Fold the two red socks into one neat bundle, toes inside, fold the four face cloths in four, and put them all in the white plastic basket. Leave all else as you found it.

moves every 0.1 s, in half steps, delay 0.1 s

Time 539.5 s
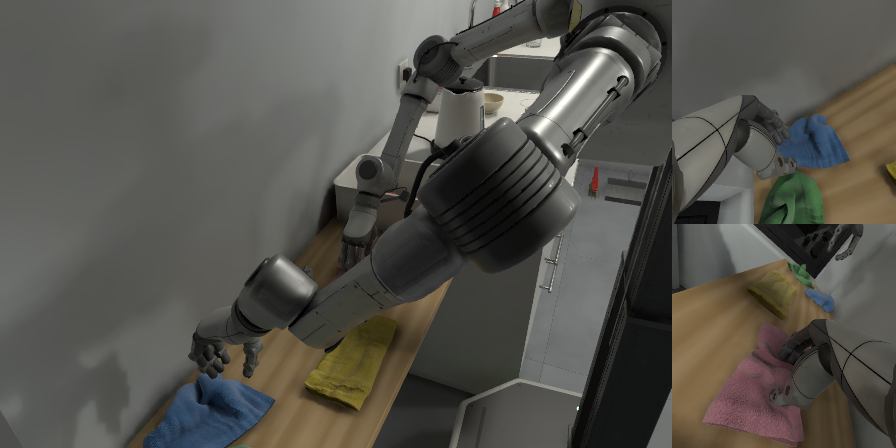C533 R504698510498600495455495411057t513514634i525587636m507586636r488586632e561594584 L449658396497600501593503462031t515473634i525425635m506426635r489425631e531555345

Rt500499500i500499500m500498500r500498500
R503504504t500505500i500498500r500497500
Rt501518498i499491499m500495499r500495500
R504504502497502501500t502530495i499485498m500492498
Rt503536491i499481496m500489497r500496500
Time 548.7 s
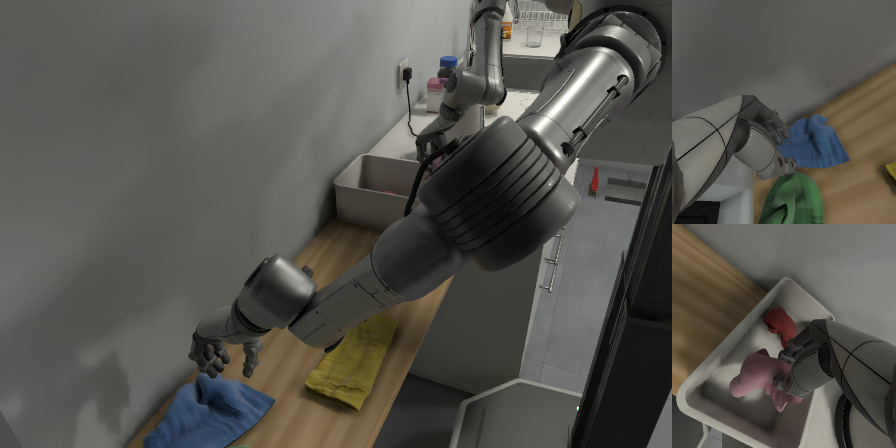C533 R558661566522597490412525542011t516537634i525563635m507565636r489565631e603555626 L449658396497600501593503462031t515473634i525425635m506426635r489425631e531555345

Rt502520493
Rt502520493
Rt502520493
Rt502520493
Rt502520493
Rt502520493
Rt502520493
Rt502520493
Rt502520493
Rt502520493
Rt502520493
Rt502520493
Rt502520493
Rt502520493
Rt502520493
Rt502520493
Rt502520493
R504500500t502520493
R507504499499500497500t502520493
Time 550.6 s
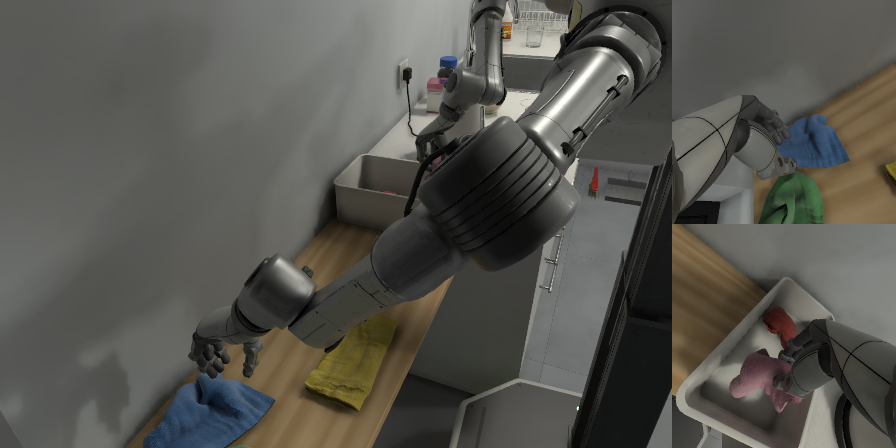C533 R558661566522597490412525542011t516537634i525563635m507565636r489565631e603555626 L449658396497600501593503462031t515473634i525425635m506426635r489425631e531555345

R511506497498500495500t502520493e487498495
R514508496497502494500t502520493e489498496
R516512495496502491500t502520493i498490497e489500496
R519516494494502490500t502520493e490502497
